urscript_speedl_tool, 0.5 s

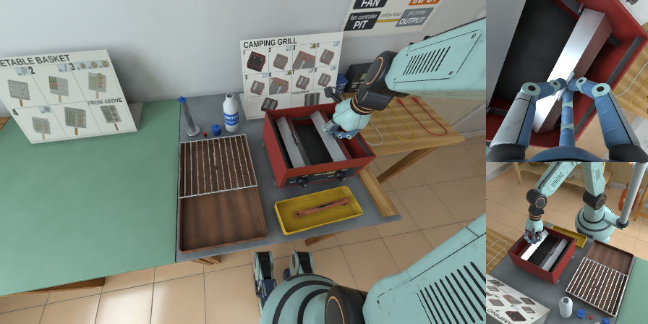R 303 438 401, 4 96 29, 98 -9 17, 1, tips 0 -10 146, 7 5 144, -6 5 144. Base. Head 0 57. Camera 576, 0 84 54, 100 0 0

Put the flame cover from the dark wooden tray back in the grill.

speedl(in_tool([-0.005, 0.009, 0.018, 0.25, 0.00, 0.06]), a=5)
rq_move(255)
set_thumb([0.000, 0.000, 0.000])
set_index([0.000, 0.000, 0.000])
set_middle([0.000, 0.000, 0.000])
set_base([0.000, 0.000, 0.000])
set_head([0.00, 0.00])
